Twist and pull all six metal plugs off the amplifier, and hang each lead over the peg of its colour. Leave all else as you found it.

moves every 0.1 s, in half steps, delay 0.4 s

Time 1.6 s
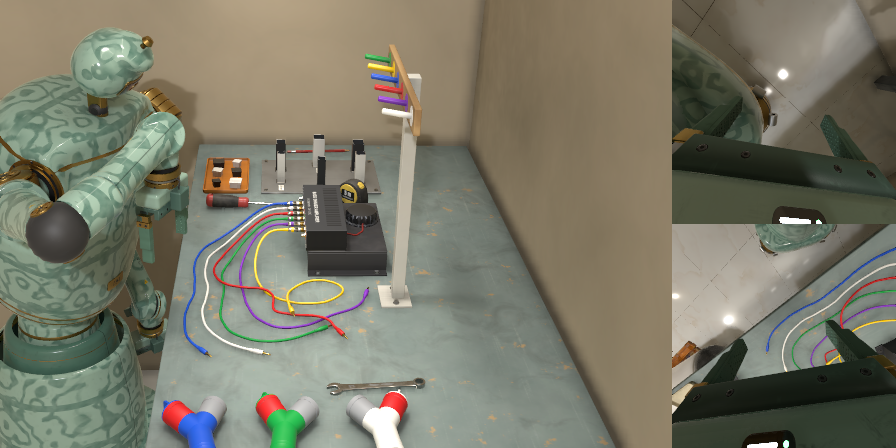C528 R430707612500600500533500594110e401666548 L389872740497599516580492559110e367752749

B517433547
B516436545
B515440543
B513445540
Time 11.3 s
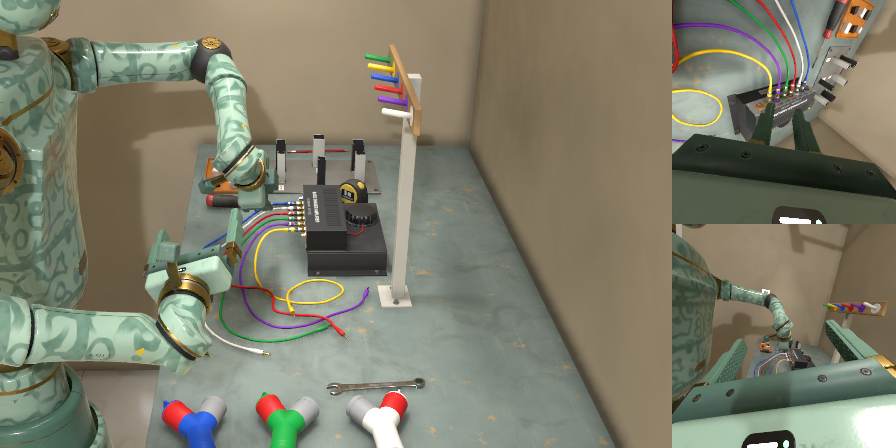C528 R457657542501474597592461488110e393646463 L473704660520569569498430571026e442641687

L498498501
hold
R500500500
L502508506
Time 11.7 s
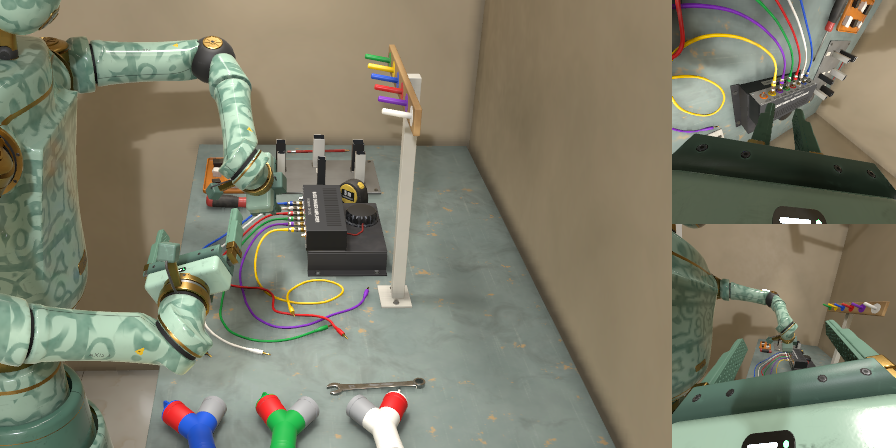C528 R457657542501474597592461489110e393645463 L477703657521568571496428570026e444638680

L507524517500498500500
L515544529
L519560540500498500500
L521566543
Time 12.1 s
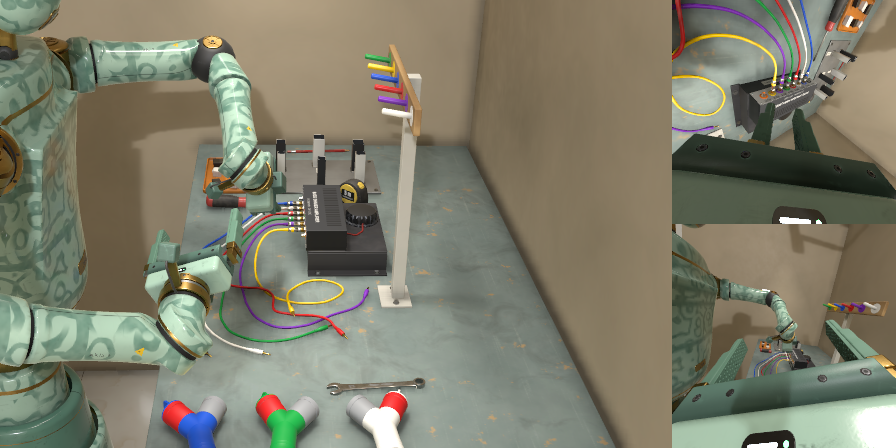C528 R457657542501474597592461489110e393646463 L477703657521568571496428570026e444639681

L521564543e483568521
L518552536502500499500e483556516
L513538525
L508522514499500498500
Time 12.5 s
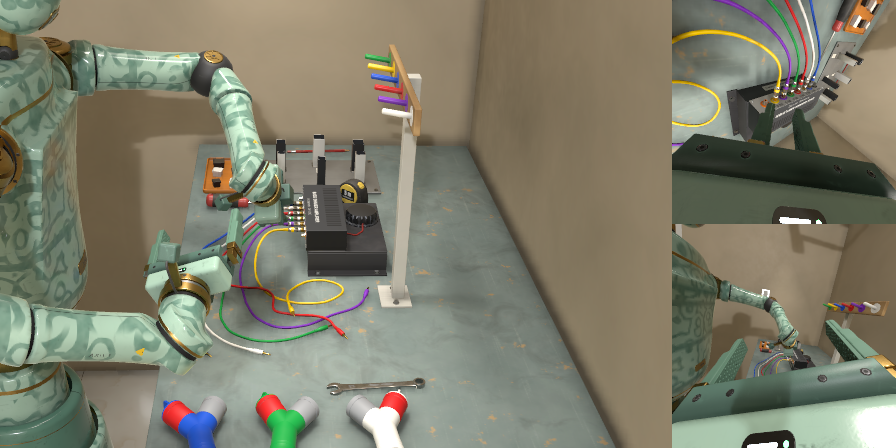C528 R457657542501474597592461489110e393646463 L480713663519568571495428570026e443646684

hold
hold
hold
hold
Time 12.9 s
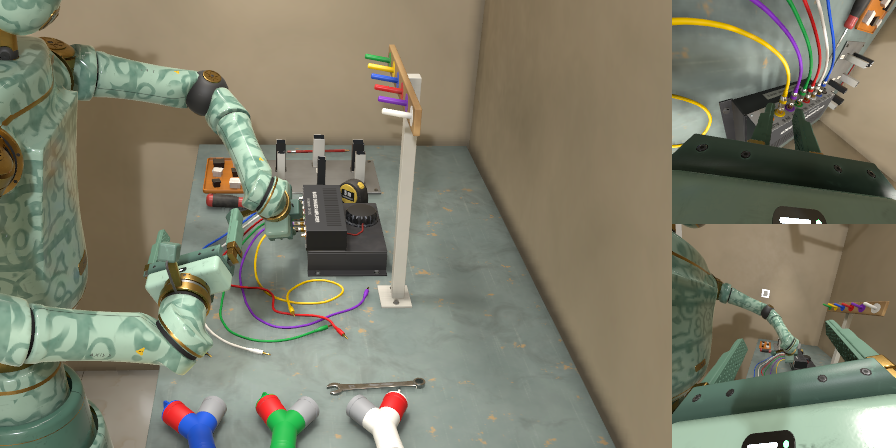C528 R457657542501474597592461489110e393646463 L484724670519567572495428569026e439658686

L505514515
L508526529
L507526527
L505518517500502500474
L504508509
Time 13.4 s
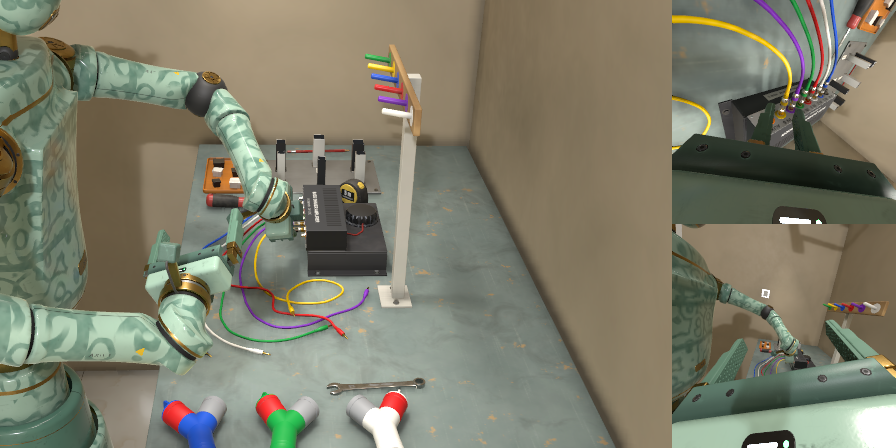C528 R457657542501474597592461489110e393646463 L484724670519567571495428569026e439659687

hold
hold
L500500500496500500500
L498502501476500500500
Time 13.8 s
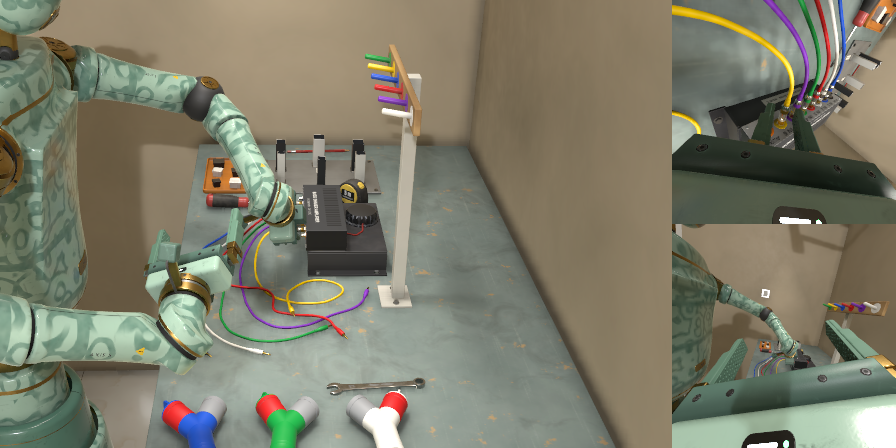C528 R457657542501474597592461489110e393646463 L485729675519567571495428569022e437662689

L496502500455500498500
L493502499446498495500
L491502500455498496500
L492502501498498501500
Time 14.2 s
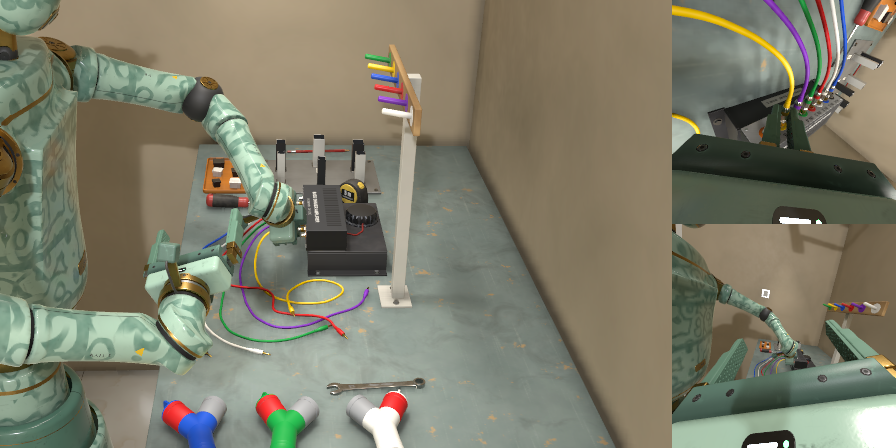C528 R457657542501474597592461489110e393646463 L485730675520568570495429570010e437662690

L490500502546498506500
L490500502569498507500
L490500502573498507500
L490498502573500507500
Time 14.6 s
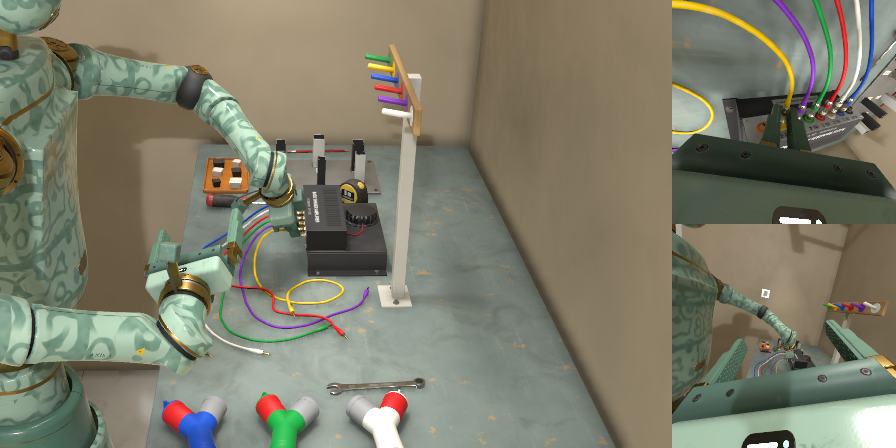C528 R457657542501474597592461488110e393646463 L485730675523587543494457590010e429660704

L489498500561500506500
L491500500512500502500
L491504500458500499500
L491504500431500497500
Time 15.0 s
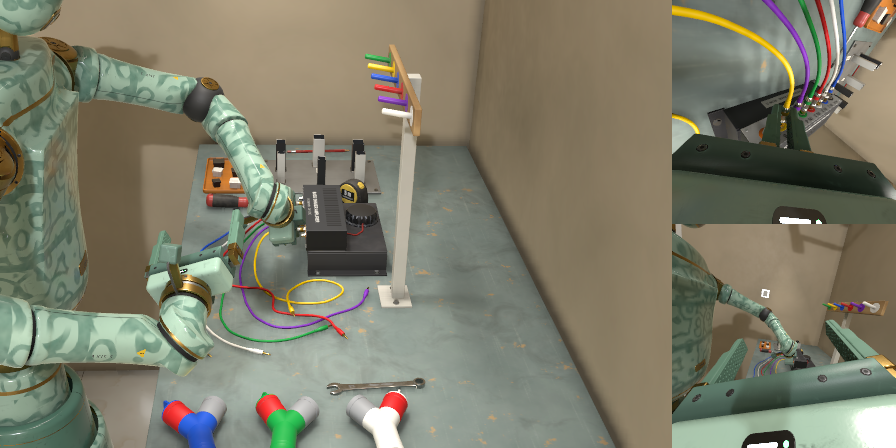C528 R457657542501474597592462488110e393646463 L485729675519562576494423564010e438663687

L493504499426500495500
L496504500426498495500
L497502499437500495500
L496500502487500499500
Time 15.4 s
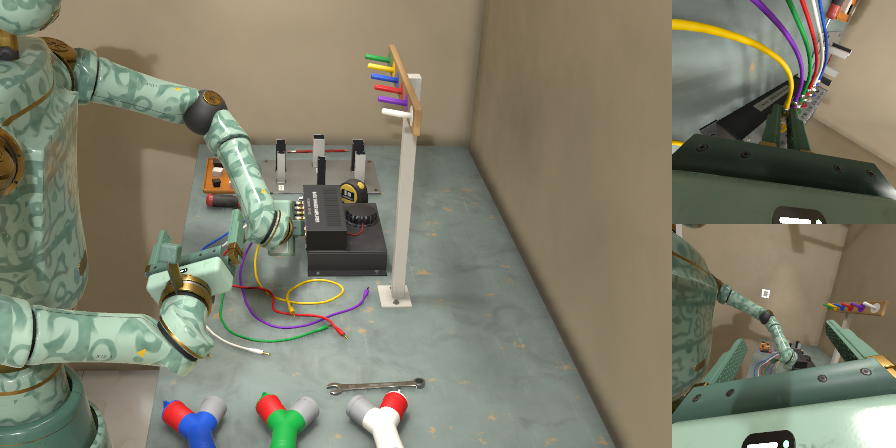C528 R457657542501474597592461489110e393646463 L484729676519554582496417555010e439665682

L494500502541500504500
L494498502570498505500
L494498502576498504500
L490498502574500505500e540518387
